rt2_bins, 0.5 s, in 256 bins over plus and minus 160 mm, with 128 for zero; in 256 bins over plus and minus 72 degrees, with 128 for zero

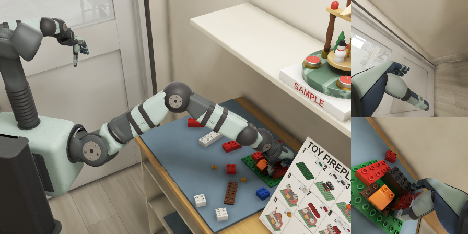R 271 -753 41, 0 -2 -100, 70 -71 1, 59, tips 12 4 105, 19 76 105, 5 76 105, -9 36 47. L 516 60 234, 0 0 -100, -100 0 0, 81, tips 13 10 103, 18 -89 104, 3 -89 105, -11 -90 102. Base. Camera -806 -761 1063, 75 25 -61, 28 -96 -5

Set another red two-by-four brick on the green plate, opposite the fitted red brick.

0 128 128 128 128 128 128 45 127 120 128 128 133 128 128 133 128 128 128 128 128 128 128 128 128 128 0 128 128 128 128 128 128 128 128 128 128 128 128 128 128 128
